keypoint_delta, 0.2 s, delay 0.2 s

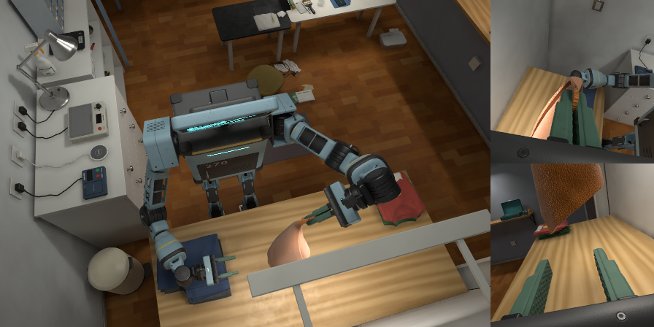R -53 1407 217, 98 3 21, 21 -1 -98, 49. L 175 889 258, -80 53 -28, -33 0 94, 3. Base. Camera 2414, 0 90 44, 100 1 0

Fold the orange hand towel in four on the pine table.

R500500500 L500500500502500496499500504 B500500500
